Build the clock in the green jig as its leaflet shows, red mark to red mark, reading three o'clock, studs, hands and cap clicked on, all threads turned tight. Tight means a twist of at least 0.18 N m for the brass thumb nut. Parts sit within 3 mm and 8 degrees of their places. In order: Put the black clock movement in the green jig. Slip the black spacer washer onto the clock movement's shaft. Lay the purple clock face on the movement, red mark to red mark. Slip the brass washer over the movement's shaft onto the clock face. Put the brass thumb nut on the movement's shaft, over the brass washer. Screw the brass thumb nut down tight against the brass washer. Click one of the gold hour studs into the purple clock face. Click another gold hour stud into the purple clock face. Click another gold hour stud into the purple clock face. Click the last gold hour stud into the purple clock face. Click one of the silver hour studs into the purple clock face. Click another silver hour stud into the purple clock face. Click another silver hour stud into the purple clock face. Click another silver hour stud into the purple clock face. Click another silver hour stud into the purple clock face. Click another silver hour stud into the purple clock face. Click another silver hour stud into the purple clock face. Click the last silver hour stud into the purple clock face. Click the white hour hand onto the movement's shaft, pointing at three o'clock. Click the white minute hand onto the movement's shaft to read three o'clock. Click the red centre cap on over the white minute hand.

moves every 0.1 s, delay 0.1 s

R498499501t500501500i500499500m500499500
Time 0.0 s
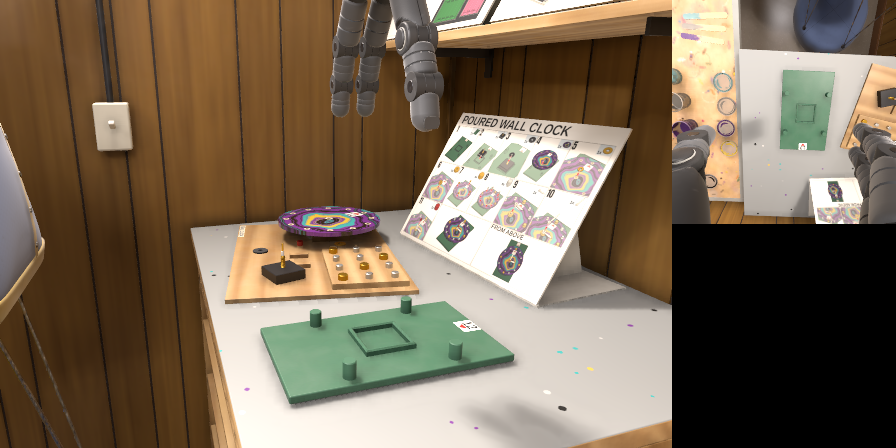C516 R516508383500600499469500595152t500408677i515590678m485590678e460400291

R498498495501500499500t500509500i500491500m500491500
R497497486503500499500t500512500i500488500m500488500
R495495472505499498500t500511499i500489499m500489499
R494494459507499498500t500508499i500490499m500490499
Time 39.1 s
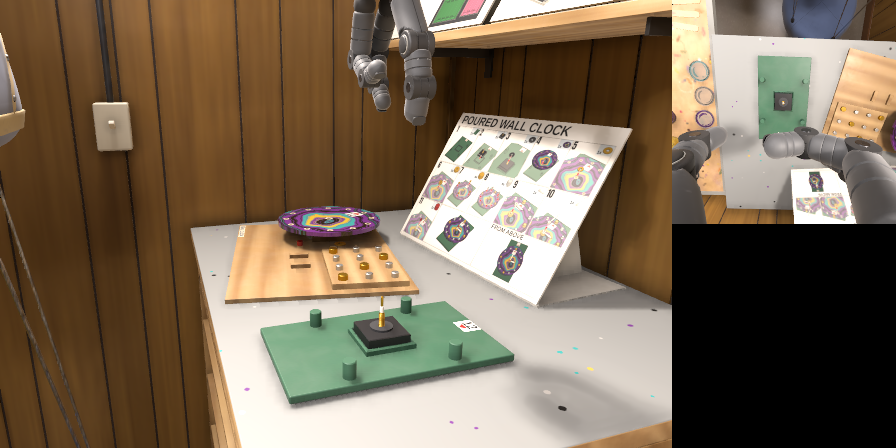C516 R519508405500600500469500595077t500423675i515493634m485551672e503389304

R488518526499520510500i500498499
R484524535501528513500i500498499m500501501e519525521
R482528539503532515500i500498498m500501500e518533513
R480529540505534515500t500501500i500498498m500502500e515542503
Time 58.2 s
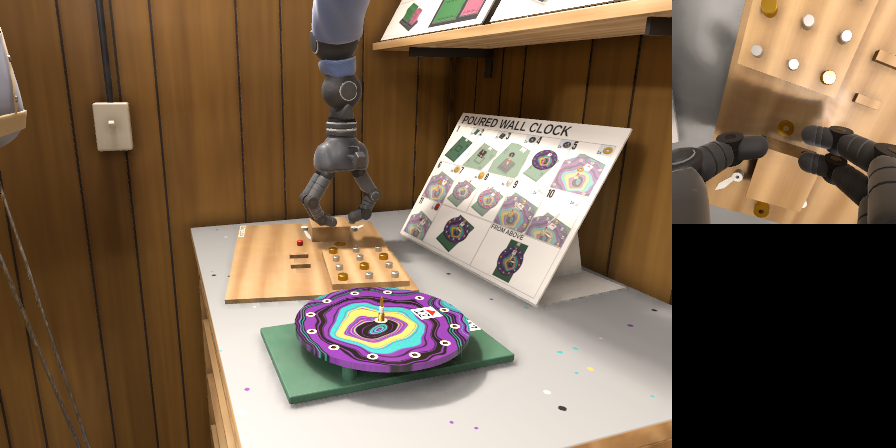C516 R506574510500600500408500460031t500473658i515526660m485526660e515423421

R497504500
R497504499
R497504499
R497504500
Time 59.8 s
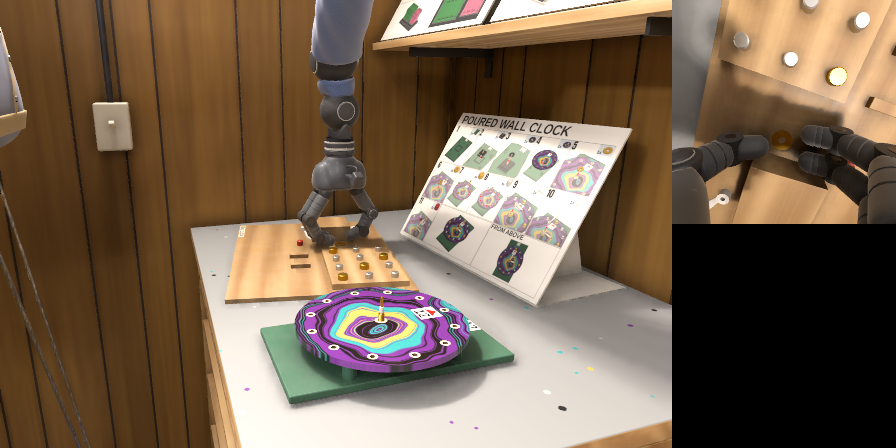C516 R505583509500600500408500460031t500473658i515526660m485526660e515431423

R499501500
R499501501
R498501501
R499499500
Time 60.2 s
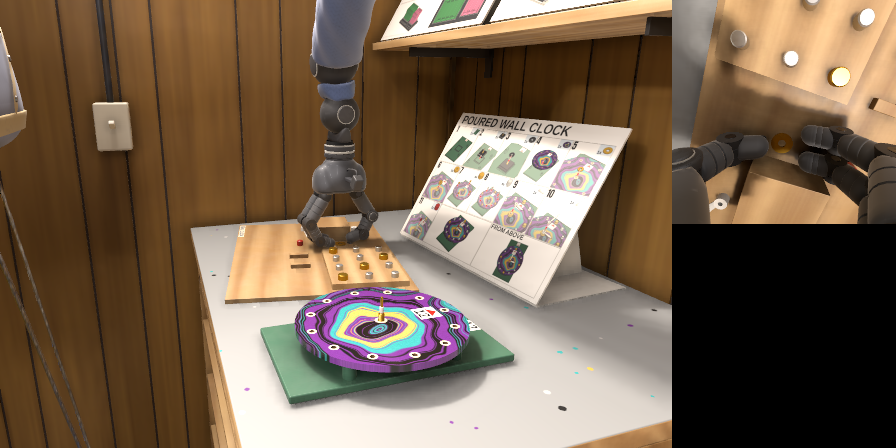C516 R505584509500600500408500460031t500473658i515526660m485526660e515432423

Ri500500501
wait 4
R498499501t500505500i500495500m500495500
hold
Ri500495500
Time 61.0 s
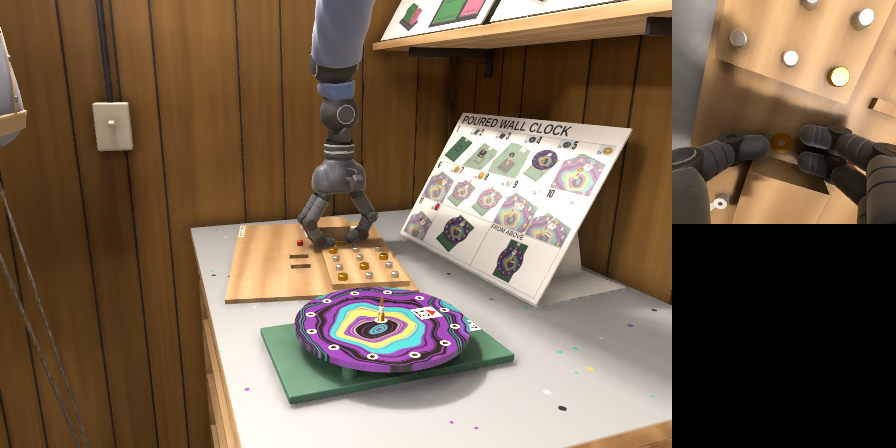C516 R505584509500600500408500460026t500475658i515524660m485524660e515432423

Rt500503500i500495500m500495500
Ri500495500m500495500
Rt500503500i500495500
Rt500503500i500495500m500495500
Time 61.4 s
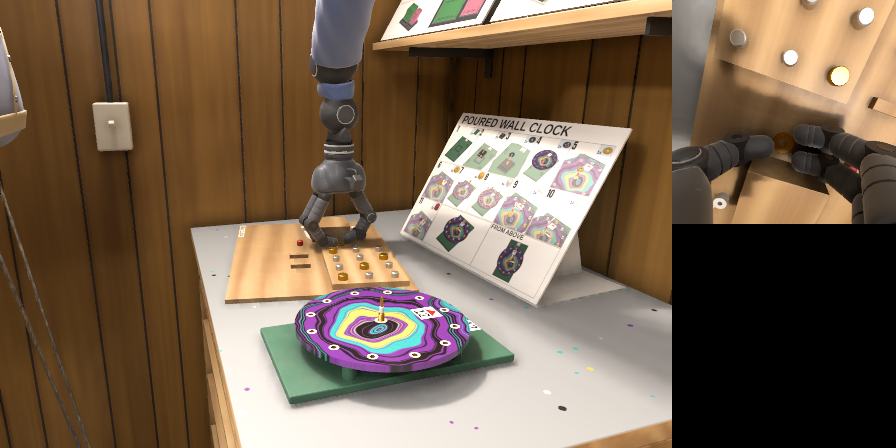C516 R505584509500600500408500460017t500479659i515518660m485518660e515432423

Rt500504500i500495500m500495500
Rt500504500i500495500m500495500
R499500500t500499500i500495500m500501500
Ri500494499m500500499
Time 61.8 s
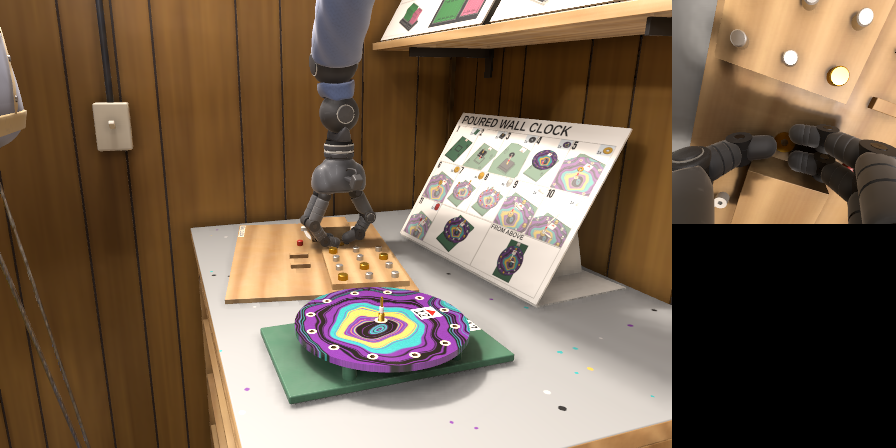C516 R505584509500600500408500460011t500481659i515514661m485515661e515431423

Rt500501499i500499499m500499499
Rt500504498i500500499m500497499
Rt500505498m500496499
hold
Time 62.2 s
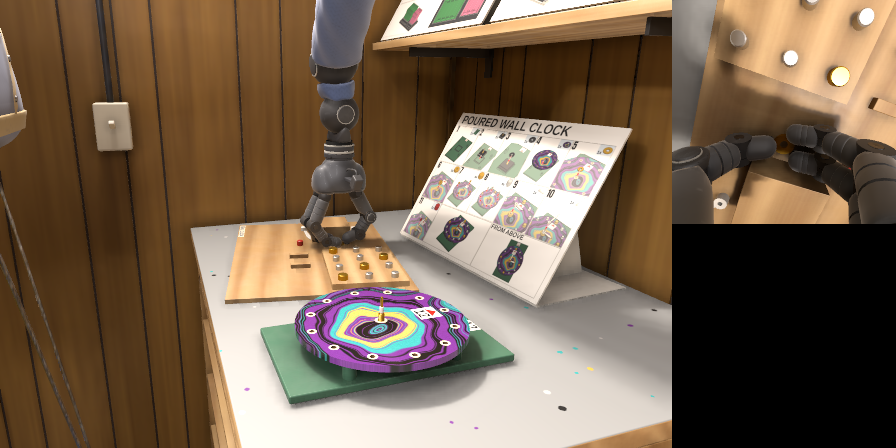C516 R505584509500600500408500460010t500481659i515512660m485516660e515432423

hold
R499493500
R499487499
R500481491t500503499
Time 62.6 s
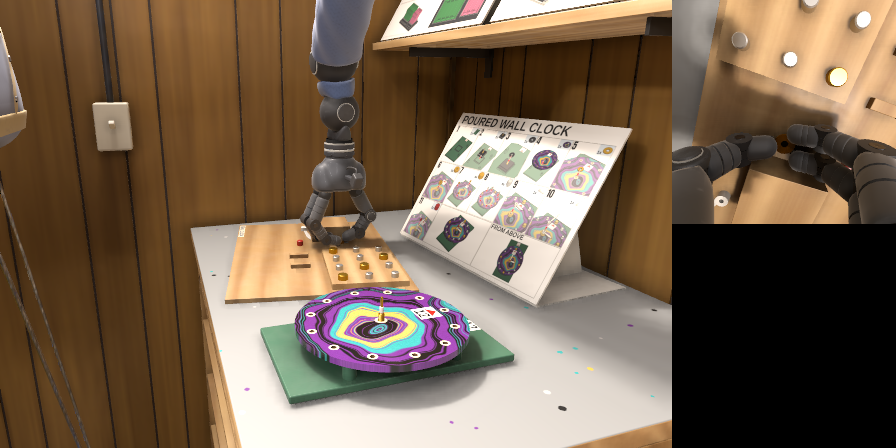C516 R505582509500600500408500460010t500481659i515512660m485516661e515431422

R501477480
R504476465
R506477453e512479458
R507481445e512478451
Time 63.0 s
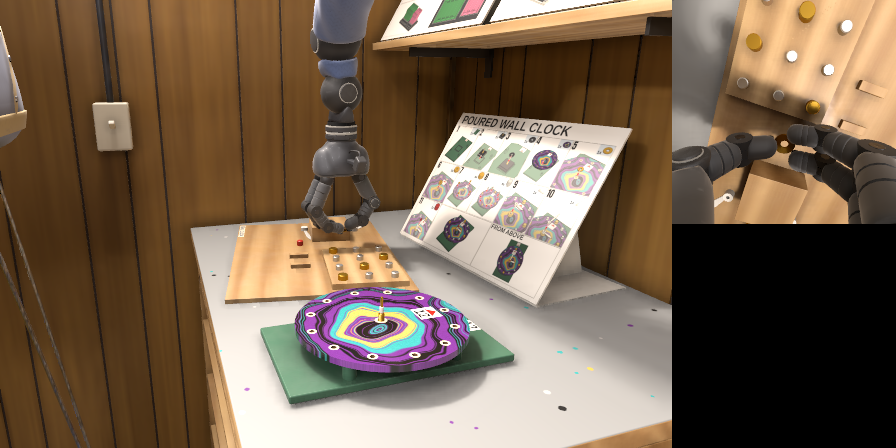C516 R506573497500600500408500460010t500481659i515512660m485516661e518423412

R507484443m500495497e511481448
R507487442e509485447
R507488442e507487446
R507489442i500499500e505489445
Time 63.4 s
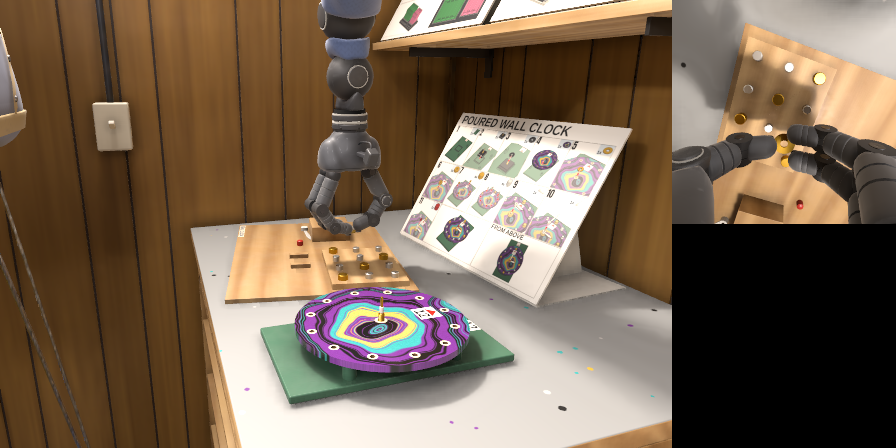C516 R510566472500600501408501460010t500481659i515512660m485515660e523414389

R507490441t500504498e502488446
R507492440e500490444
R507492441m500496498e498492443
R508494441t500503499i500499500e495493444
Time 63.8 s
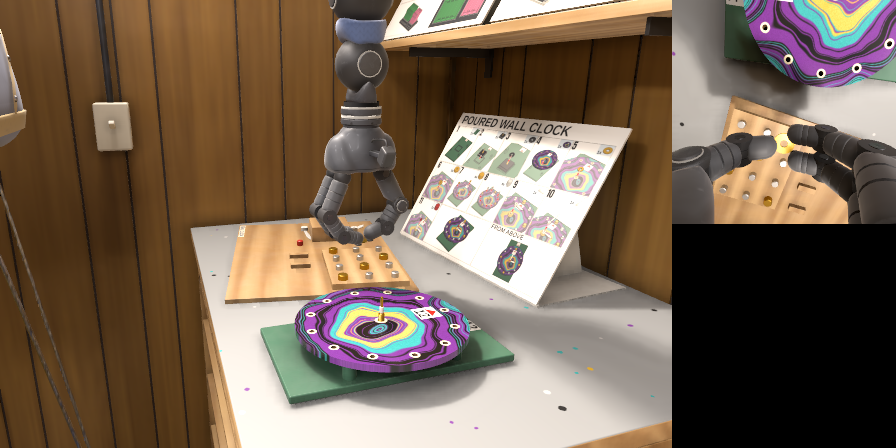C516 R513563445500600501408500460010t500481659i515513660m485515660e524408364

R508495442t500503498e492492445
R506496445m500497498
R506496450m500497499
R504498459e492514450
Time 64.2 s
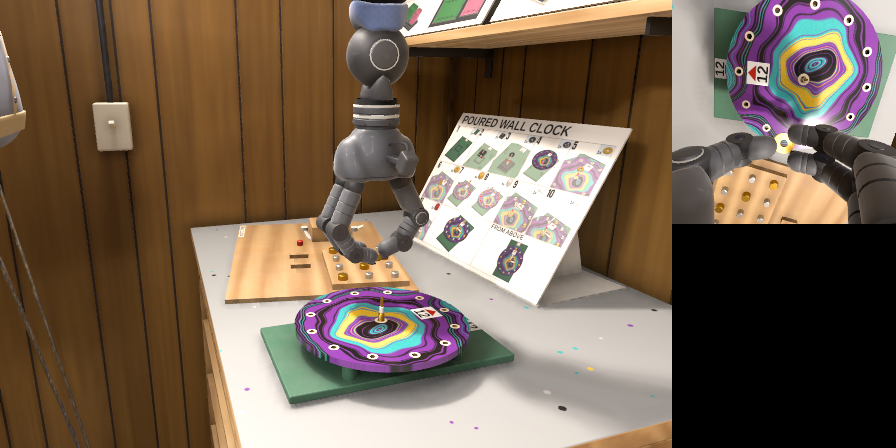C516 R517561420500600501408500460010t500481659i515513661m485515660e520404339

R504500469e494526453
R502502479e495524464
R501503487e497520479
R500503495i500498498e499516487
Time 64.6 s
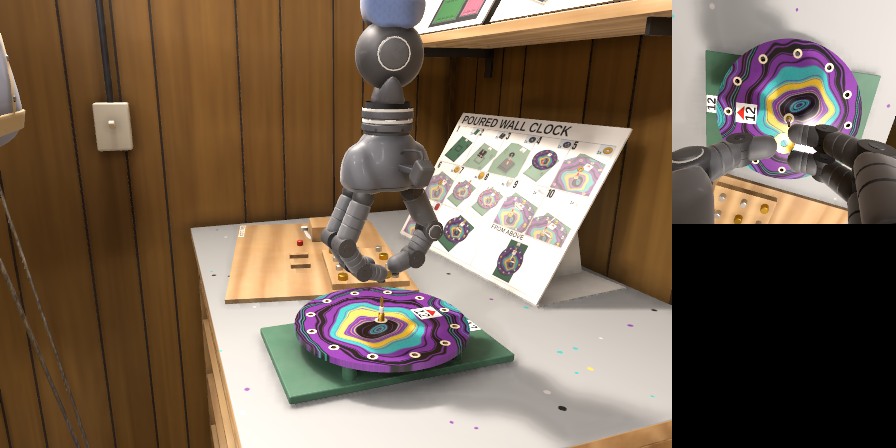C516 R519562407499600501408500460010t500481659i515513661m485515660e517412319

R499503499e500513492
Re500509496
Ri500498499
hold
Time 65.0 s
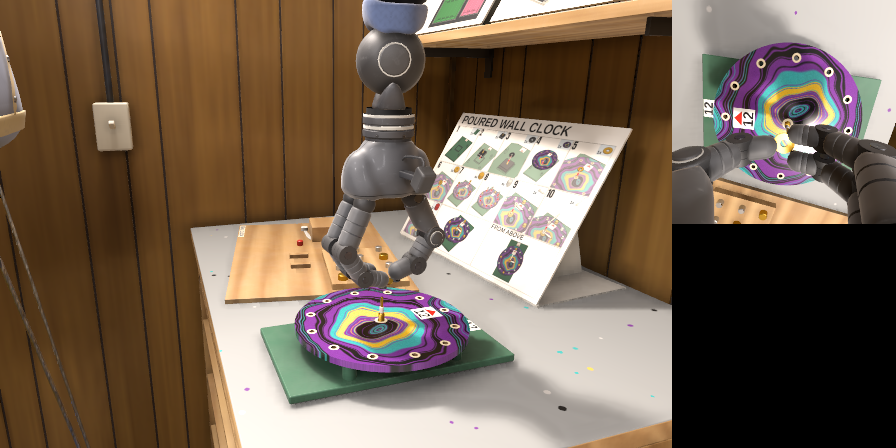C516 R519563406500600500408500460010t500481659i515513660m485515660e517417316

hold
R498504499e500510495
R497510497e500518491
R497512497e500521491
R498512498e500521492
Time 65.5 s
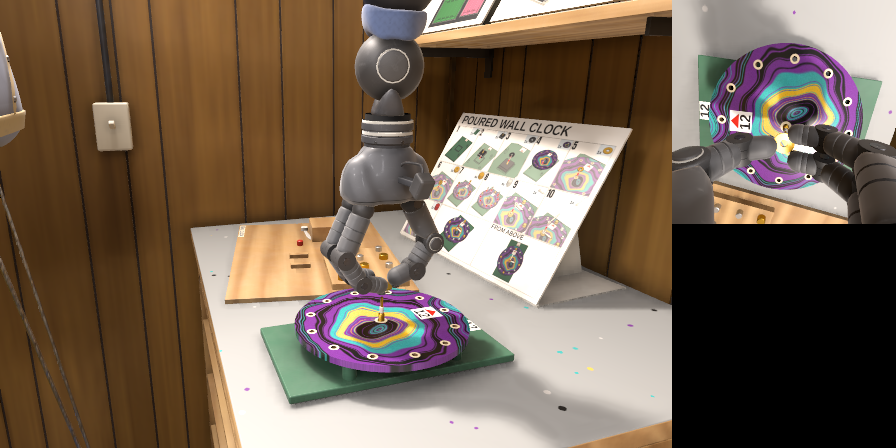C516 R518565405500600500408500460010t500481659i515513660m485515660e517420314

R498511499500500499500e500520494
R498510500e500518495
R499509501e500518495
R499506501e499517495
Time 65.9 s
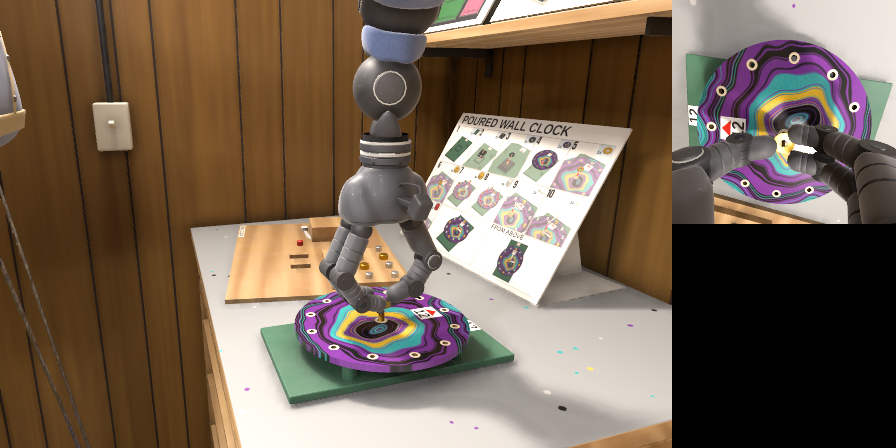C516 R518571405500600500409500460010t500481659i515513660m485515660e517428312

R498503500e499510496
Re499504497
hold
hold
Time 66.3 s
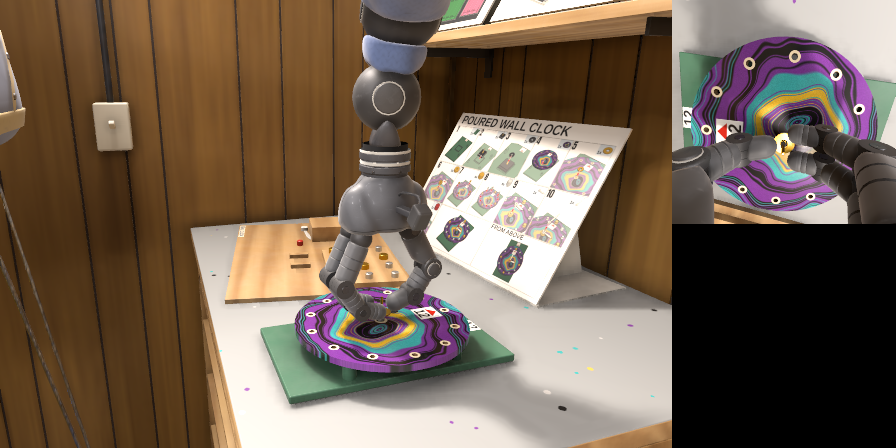C516 R518573405500600500409500460010t500481659i515513660m485515660e517432311

hold
R499500501
R499501501
R499501501
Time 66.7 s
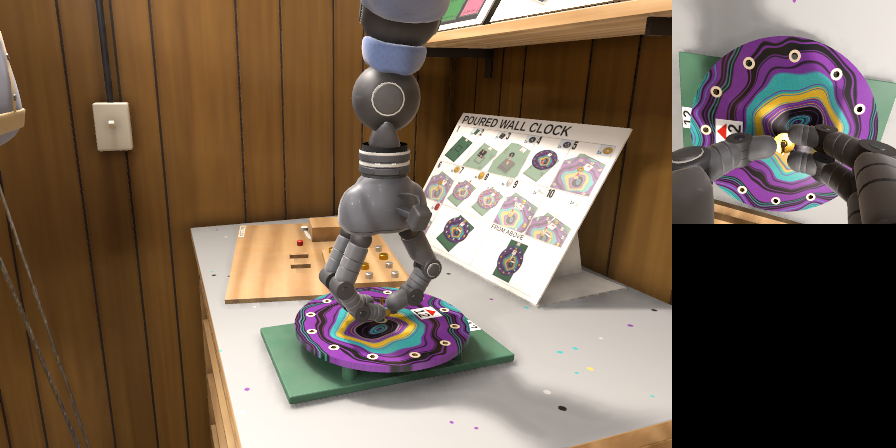C516 R518573405500600500409500460010t500481659i515513660m485515660e517432311

R499501501
R499501500
R499501500
R499502501
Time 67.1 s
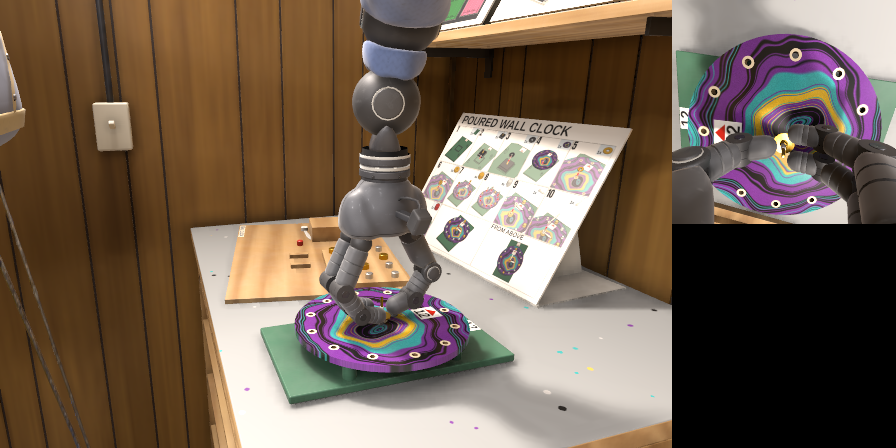C516 R518574405500600500409500460010t500481659i515513660m485515660e517433311

R499503501
Rt500504498m500496497
hold
hold
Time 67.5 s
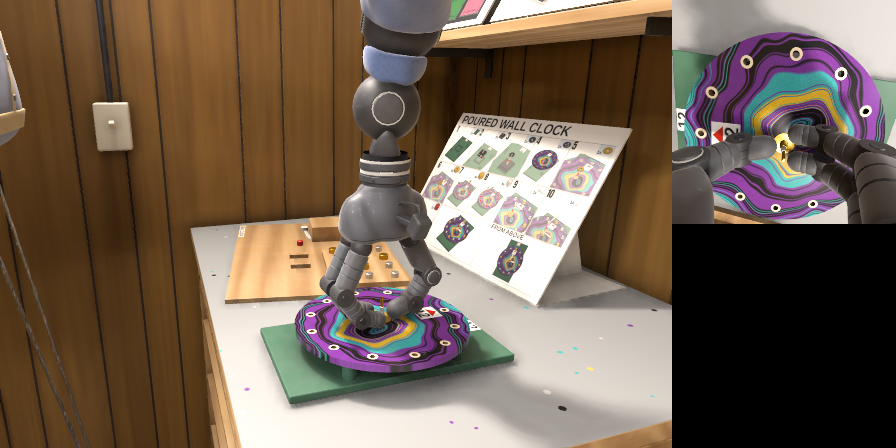C516 R518575405500600500409500460010t500481659i515513660m485515660e517434312

hold
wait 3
Rt500503499m500497499
Rt500501499i500499500m500499499
Rt500499500i500501500m500501500
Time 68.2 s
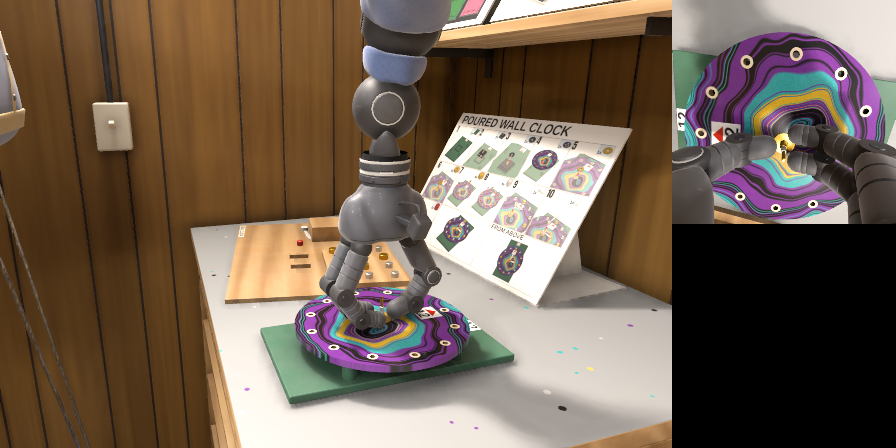C516 R518575405500600500409500460010t500481659i515513660m485515660e517434312

Rt500498500i500502500m500502500
Rt500496500i500504500m500504500
Rt500495500i500505500m500505500
Rt500489501i500515500m500510500
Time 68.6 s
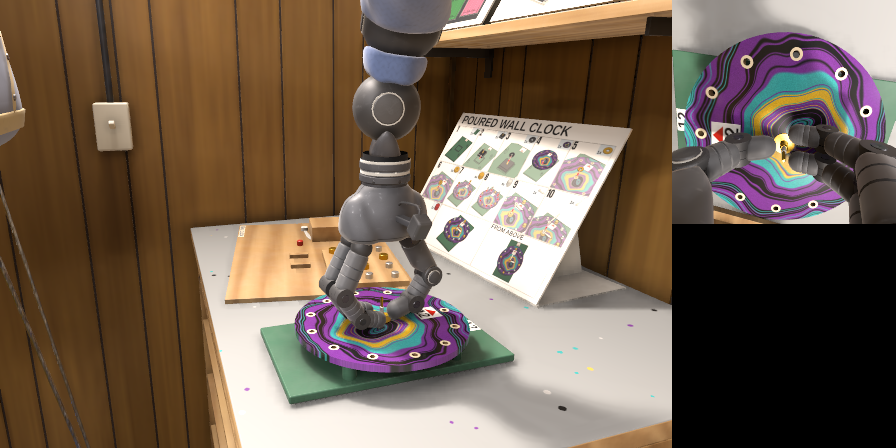C516 R518575405500600500409500460013t500480659i515514660m485516660e517434312

Rt500488501i500516500m500509500
Rt500489501i500515500
Rt500492501i500504500
Rt500497500i500499500
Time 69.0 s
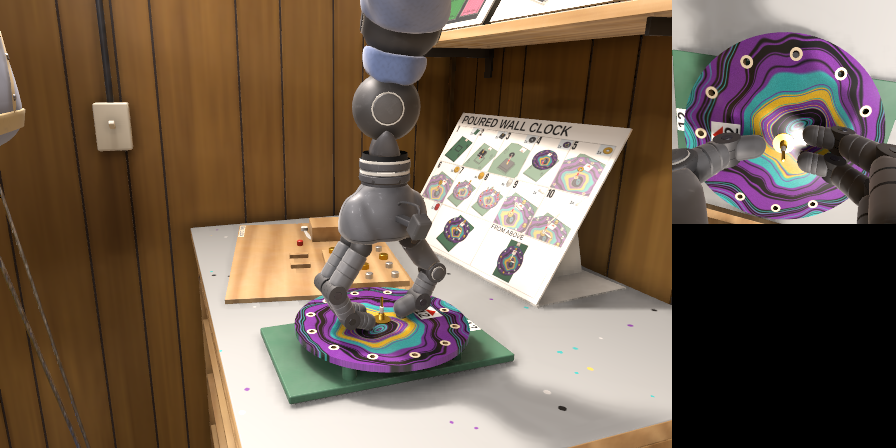C516 R518575405500600500409500460037t500468659i515530660m485526660e517434312

Rt500501500i500496500
hold
Rt500503500
Ri500501501
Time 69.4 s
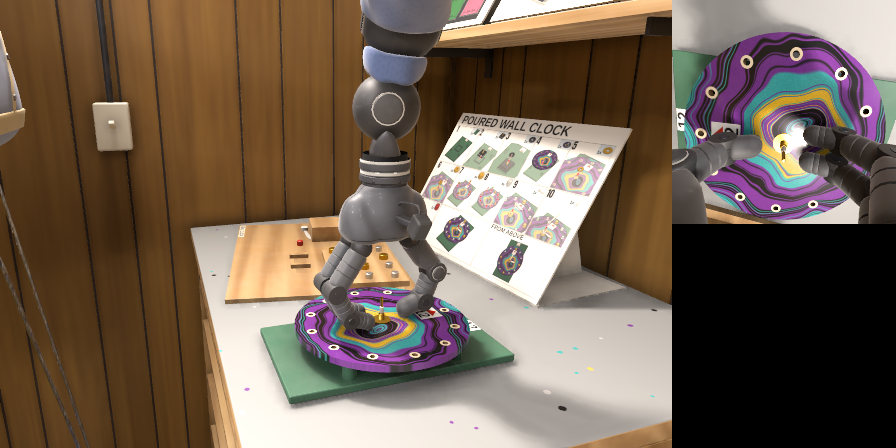C516 R518575405500600500409500460038t500467659i515528659m485527660e517434312

Rt500503499i500499500m500499500
Rt500504499m500498500
Ri500498500
R498498500t500501501i500500501m500501501
R498493501
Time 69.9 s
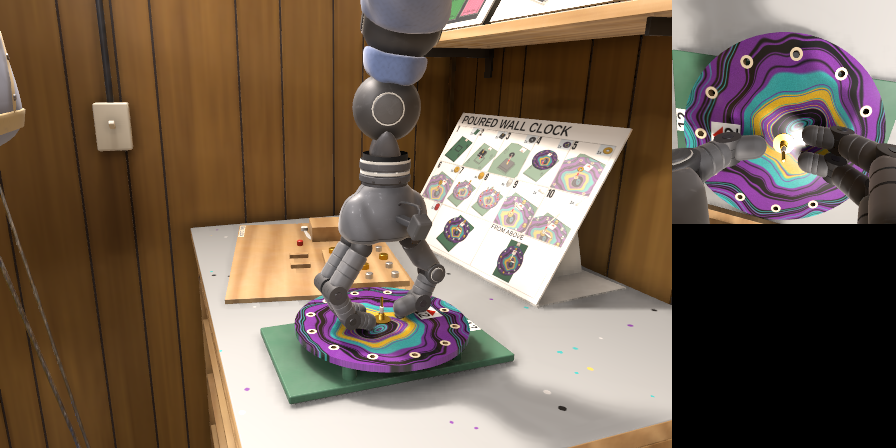C516 R518576405500600500409500460032t500471658i515527659m485526660e517434312

R499488501
R499483501m500501500
R498481502
R495479512
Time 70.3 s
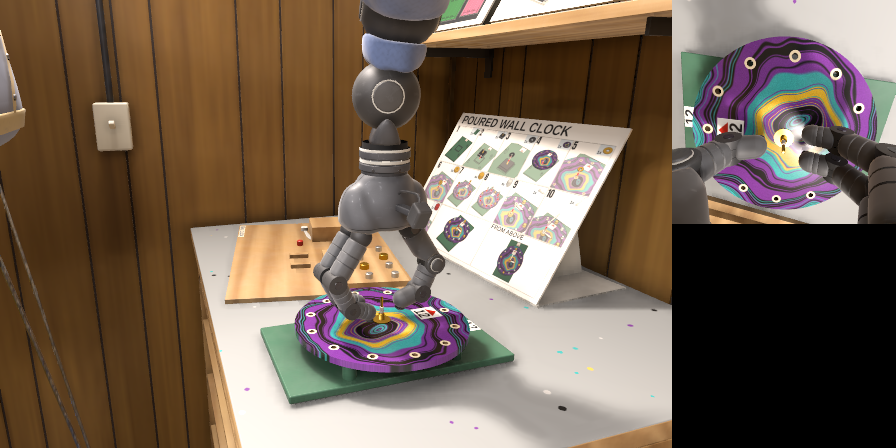C516 R518571405500600500409501460034t500471659i515527660m485527660e517432311

R491477525500501500500
R489480541499502501500e513489538
R488485555499503501500e517492553
R488489563500503500500e516497557
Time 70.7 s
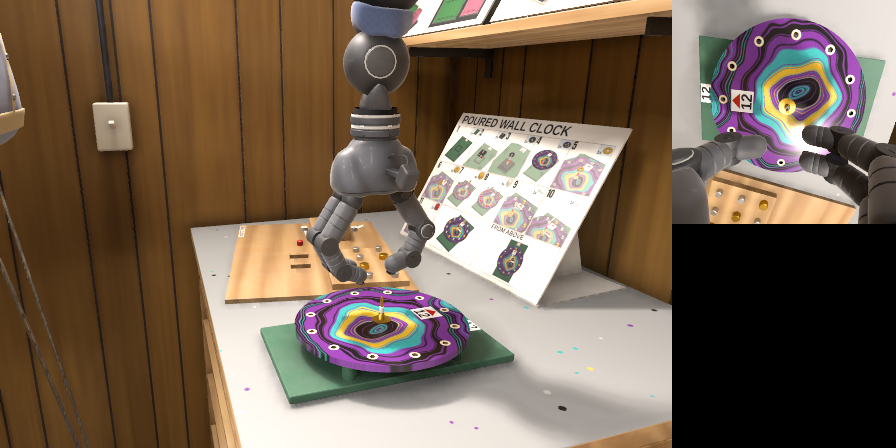C516 R515562415500600500408500461034t500471659i515527660m485527660e520427320

R488492564500503500500e513501560
R489495564500502500500e511503560
R489496565500502500500e508505561
R490498565501503500500e504506562
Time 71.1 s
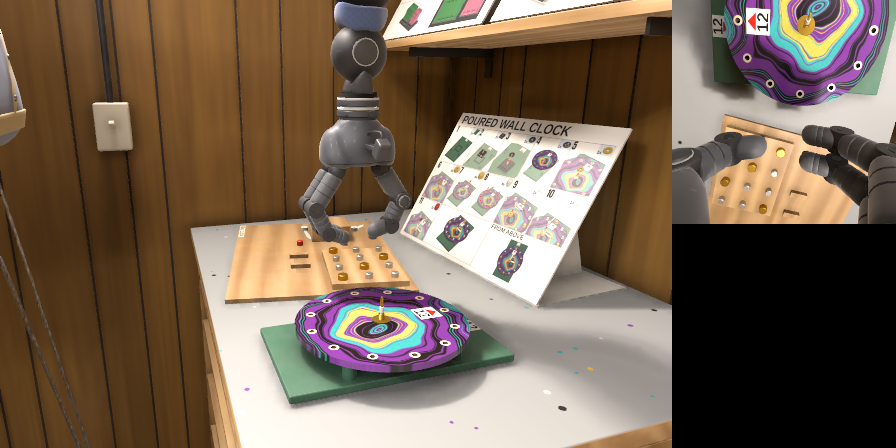C516 R511559443500600500406500465034t500471659i515527660m485527660e526426348

R490501565501503500500
R490501565501503499500
R490503565
R490504564500502500500e493510560
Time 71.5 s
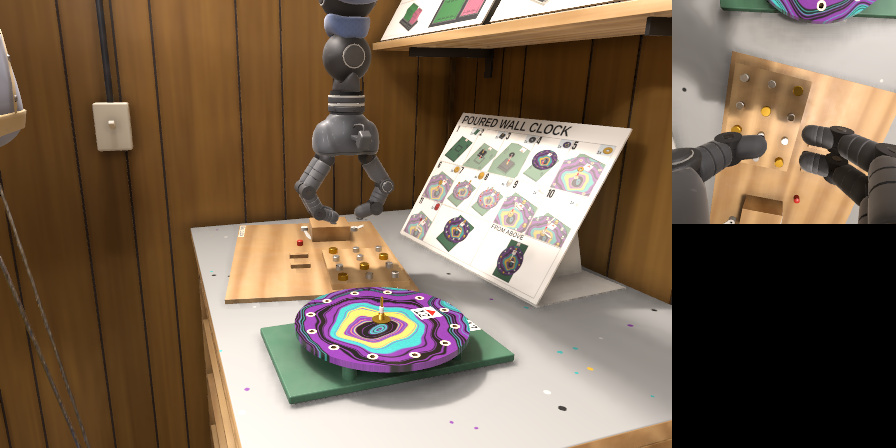C516 R507560472500600500405500469034t500471659i515527660m485527660e527429376

R491505565501503500500e489510561
R490507565501503499500
R490509564501503499500
R492509563501503499500
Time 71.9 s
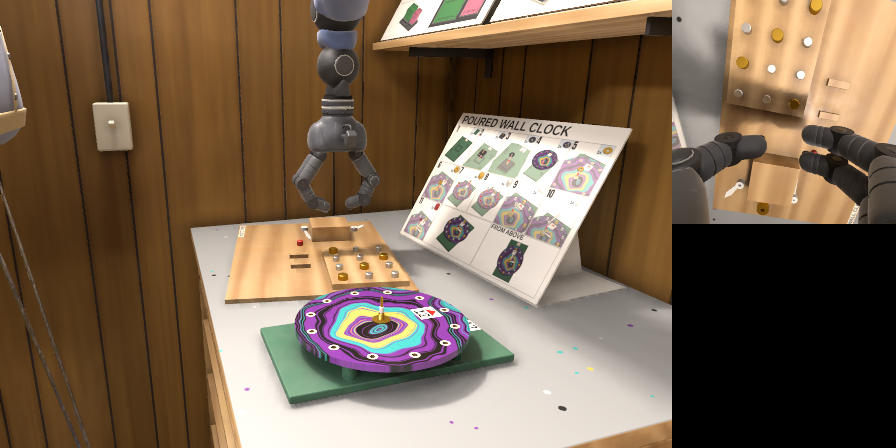C516 R503563501499600499404499473034t500471659i515527660m485527660e522433404

R492512563501502499500
R492515561501502499500e475518556
R492518557501503499500
R493519546
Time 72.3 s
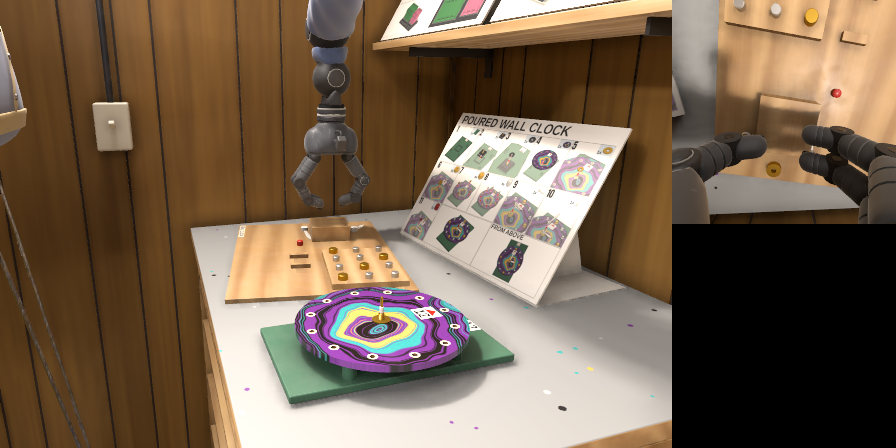C516 R500569529499600499403499477034t500471659i515527660m485527660e512441430

R496519534501501498500
R498517520
R499513510501501499500
R500509503
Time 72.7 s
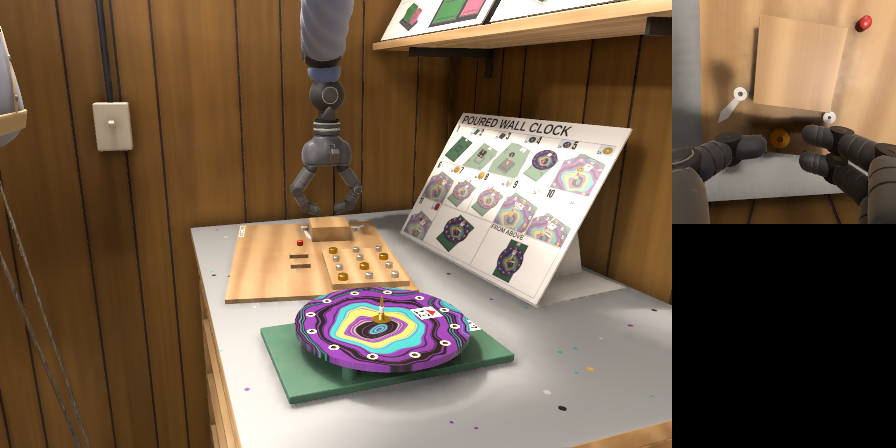C516 R498577545500600499402499479034t500471659i515527660m485527660e503448445

R500506500
R500503499
hold
hold
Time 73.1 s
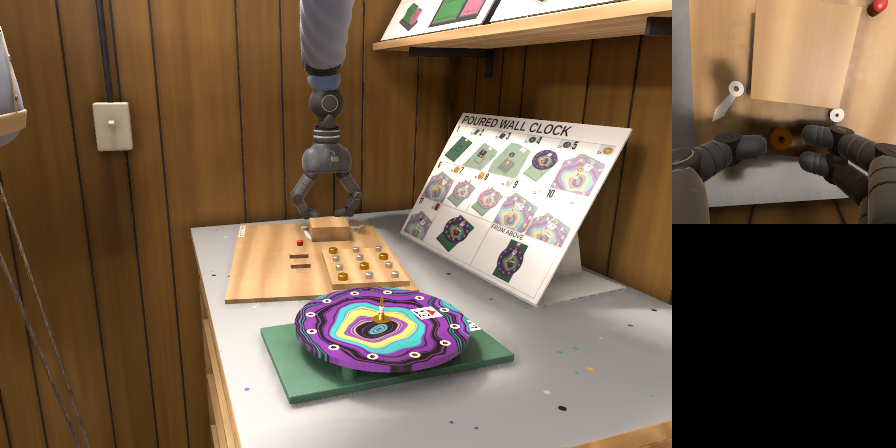C516 R498580546500600500402500480034t500471659i515527660m485527660e502451446

hold
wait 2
R500498499
hold
R500499499
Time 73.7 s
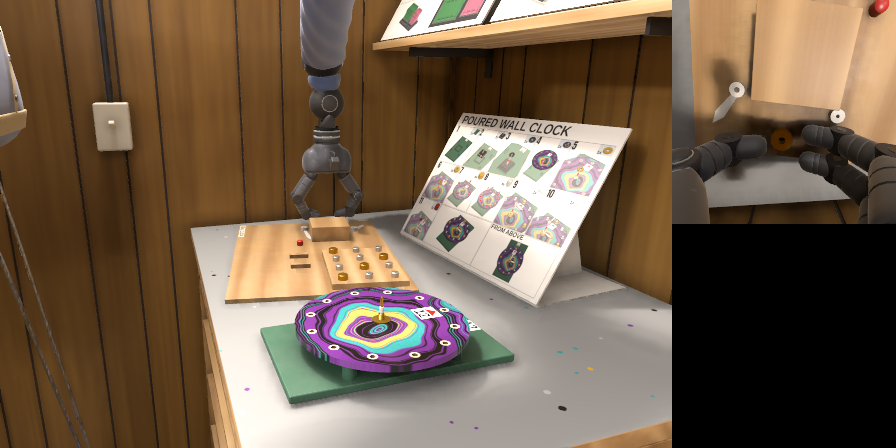C516 R498580546500600500402500480034t500471659i515527660m485527660e502451446

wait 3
R499500500
R500502501
R500503501
R499504501
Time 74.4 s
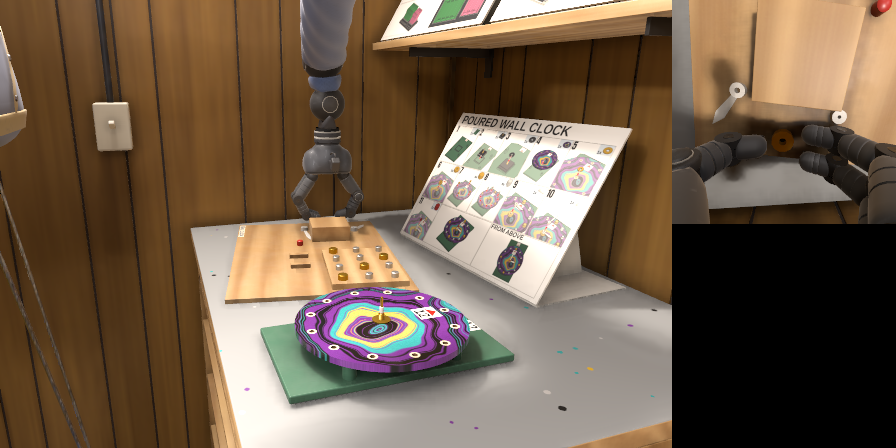C516 R498581546500600500402500480034t500471659i515527660m485527660e502452446

R499504500
R499503500
R499502500
R498501500
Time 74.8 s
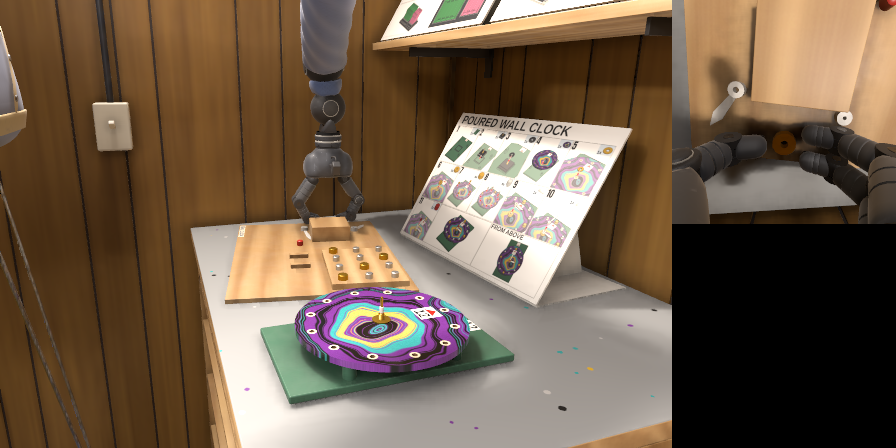C516 R499583546500600500402500480034t500471659i515527660m485527660e501453447

R499501499
R499501499
R499499500
Ri500501500
hold
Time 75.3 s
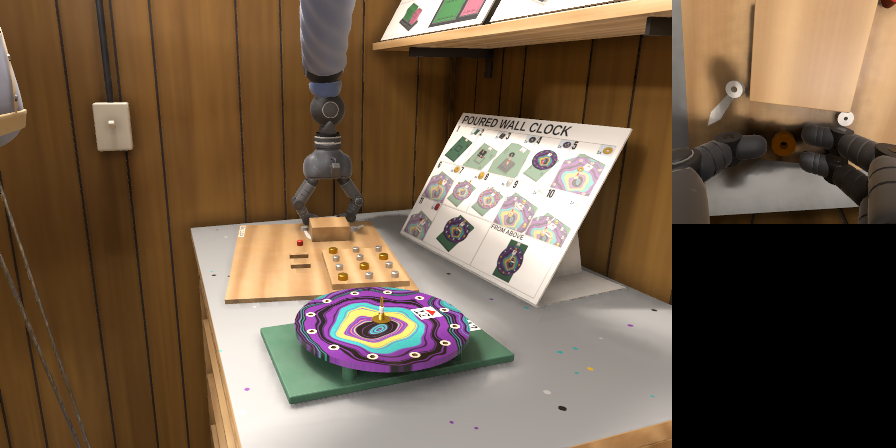C516 R498584546500600500402500480034t500471659i515527660m485527660e501453447

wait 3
R499499499t500504500i500497500m500497500
Rt500505500i500495500m500495500
Rt500505500
Rt500503500i500495500m500495500
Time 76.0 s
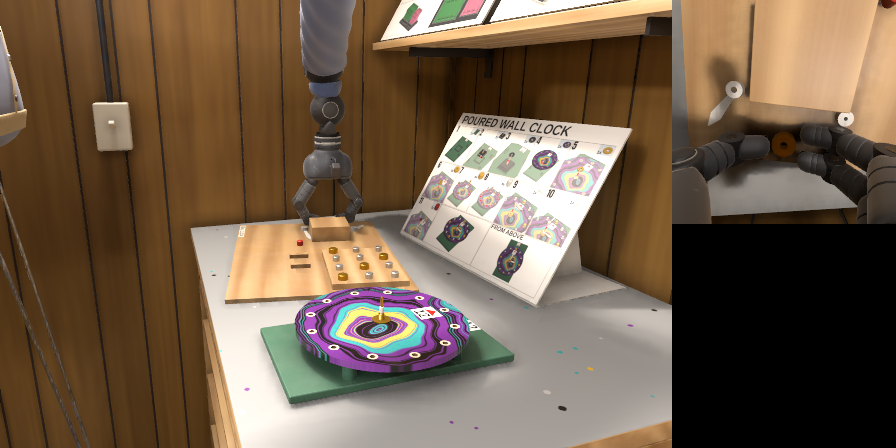C516 R498584546500600500402500480027t500475659i515524660m485524660e501453447

R499500500t500502500i500495500m500495500
Rt500502500i500495500m500495500
Rt500503500i500495500m500495500
Rt500504500i500495500m500495500
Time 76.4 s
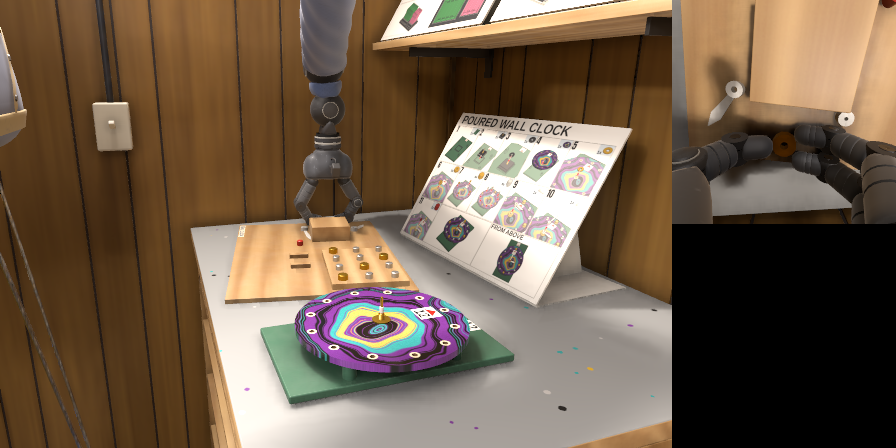C516 R498584546500600500402500480019t500477659i515519660m485518660e501454447

Rt500504500i500495500m500495500
Rt500499500i500499500m500500501
Rt500501499i500499499m500499499
Rt500502498i500498498m500498498
hold
R499499499t500503499i500497499m500497499
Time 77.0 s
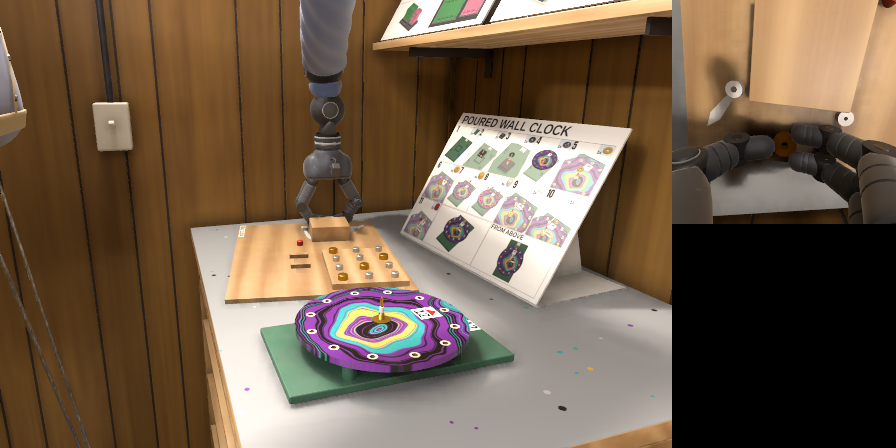C516 R498584546500600500402500480014t500479658i515516660m485516660e501454447

hold
hold
R499492499
R499485498500498500500
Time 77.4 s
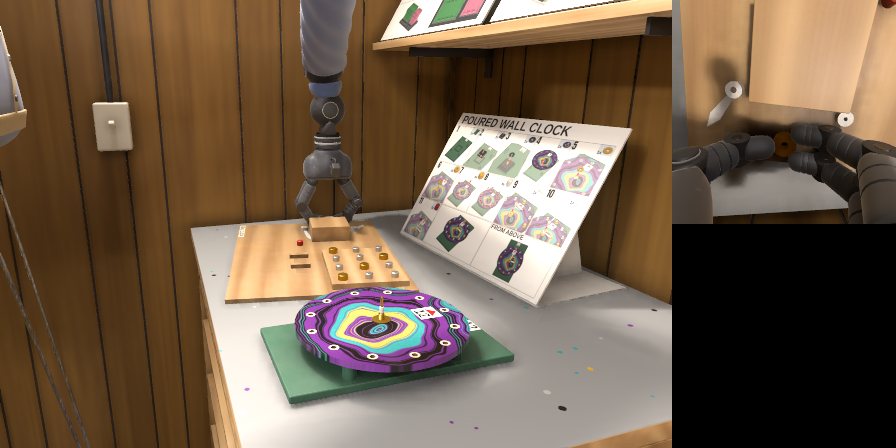C516 R498584546500600500402500480014t500479658i515516660m485515660e501454447

R501477490500493500500
R503471479500486500500
R505470464500478500500
R506474450500472500500
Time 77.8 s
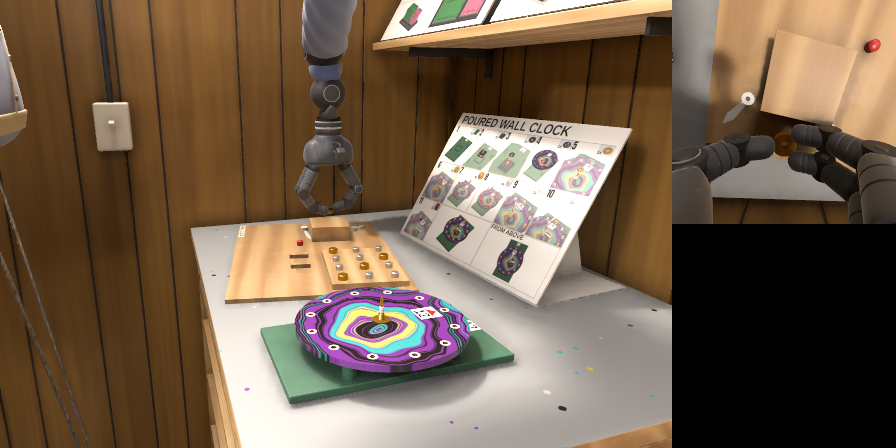C516 R499574540500600500407500465014t500479658i515516660m485515660e505446441

R508479441500468500500e525466452
R509483437500467501500e522466450
R508487436499467501500e519470450
R508489436499467500500
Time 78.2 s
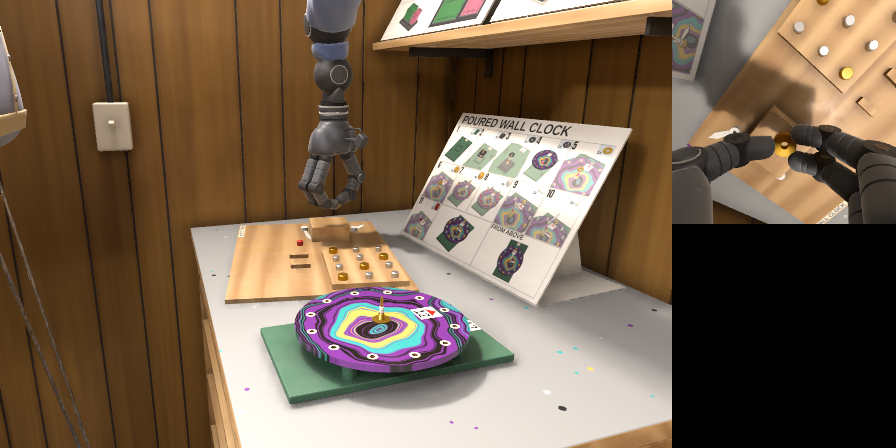C516 R503565514501600501434501425014t500479658i515516660m485515660e516430421

R509490436499467500500
R508492436499468501500
R509494436499468501500e508477449
R509495436499468501500
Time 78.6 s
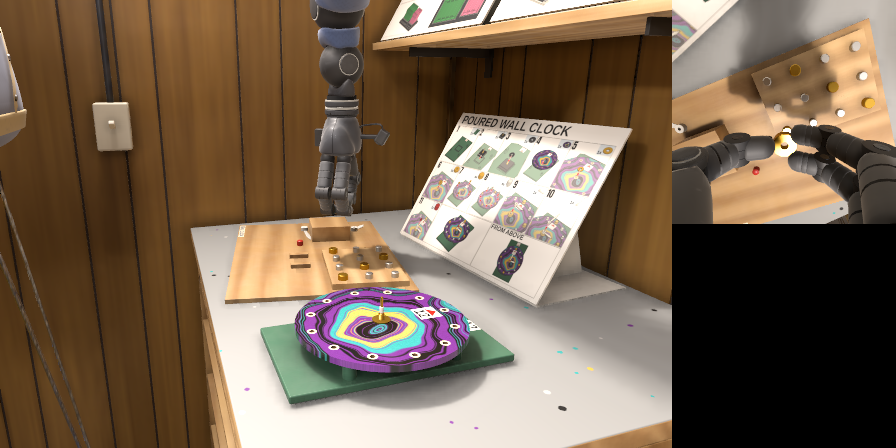C516 R507562485501600501478501402014t500479658i515516660m485515660e522418397

R508494436499468500500
R508495436499468500500
R508497436499468500500e499482449
R508497437499469500500e496481450
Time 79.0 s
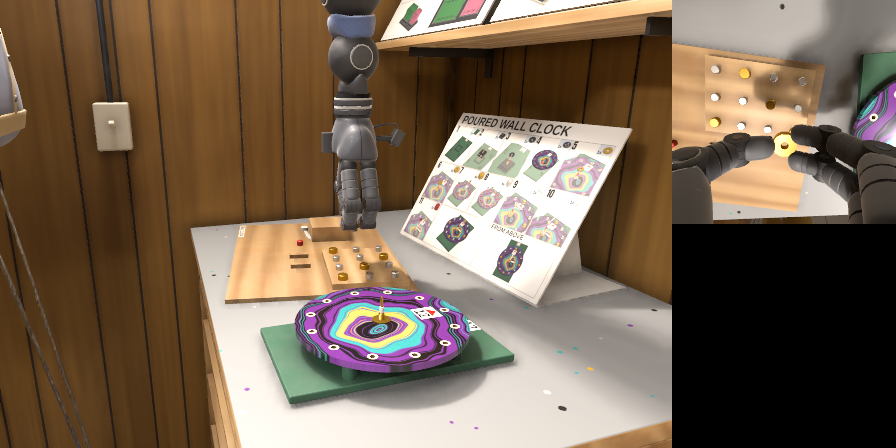C516 R511560456500600501527501404014t500479658i515516660m485515660e524409373

R508497436499469500500
R508498436499469500500
R508499439499470500500e491489448
R508500443499471500500e490492451
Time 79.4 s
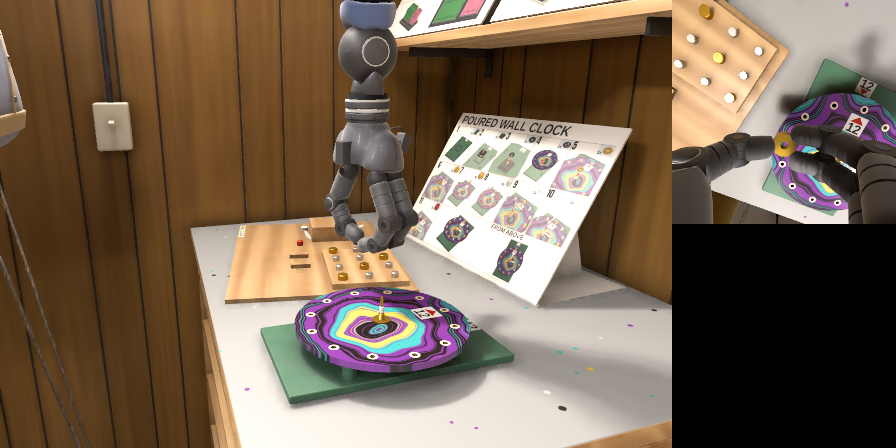C516 R515560428500600501568500427014t500479658i515516660m485515660e521401349

R506501452499476500500e492508448
R504501462499482500500e494523447
R502502474499487500500e496528458
R502502484499492500500e497525470
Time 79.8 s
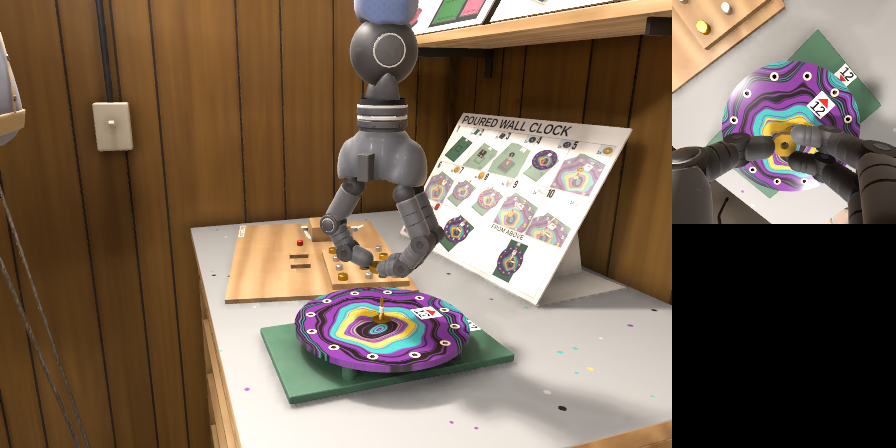C516 R518560408500600501589500454014t500479658i515516660m485515660e517404326

R500503493499496500500e499521483
R499503499e500515490
R499502501e501511497
Re500504497
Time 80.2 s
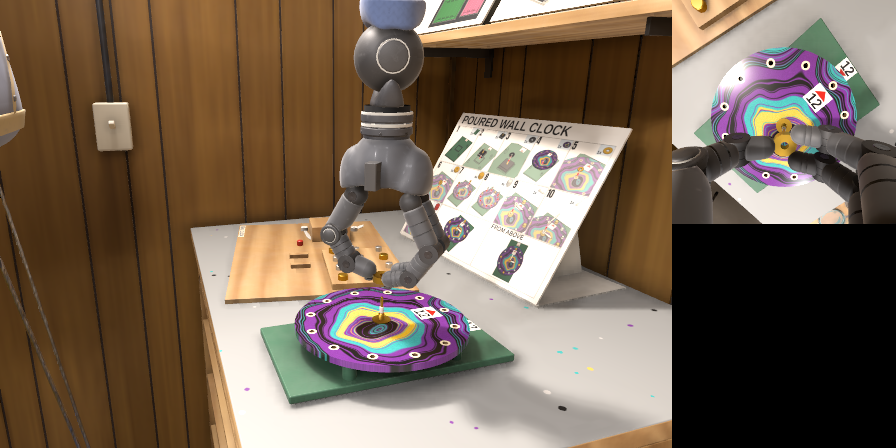C516 R518562405500600500591500459014t500479658i515516660m485515660e516412317

hold
hold
hold
hold
R498498502
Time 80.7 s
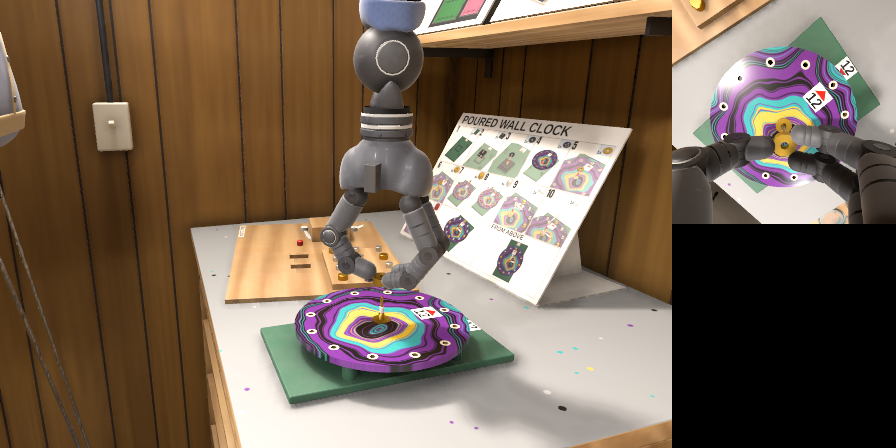C516 R518562404500600500591500459014t500479658i515516660m485515660e516412317

R498498503
hold
R499499501
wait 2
R498504500e501511495
